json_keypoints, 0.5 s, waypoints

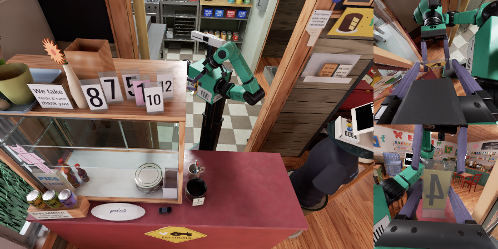R 300 122 1453, -27 96 -2, 96 27 0, 59. L 300 123 1509, 15 -54 -83, -97 -26 0, 80. Camera 1026 750 2107, -51 -48 -71, -72 70 4
{"right": {"points": [332.3, 6.0, 1455.6, 262.2, 111.1, 1453.0, 338.1, 132.2, 1452.9]}, "left": {"points": [281.8, 188.1, 1608.3, 251.6, 109.8, 1509.0, 348.1, 135.9, 1509.4]}}

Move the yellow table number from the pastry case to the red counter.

{"right": {"points": [332.6, 5.5, 1456.2, 267.4, 111.9, 1453.5, 333.7, 130.3, 1453.4]}, "left": {"points": [284.5, 178.2, 1594.1, 254.3, 99.7, 1494.9, 350.8, 125.9, 1495.3]}}
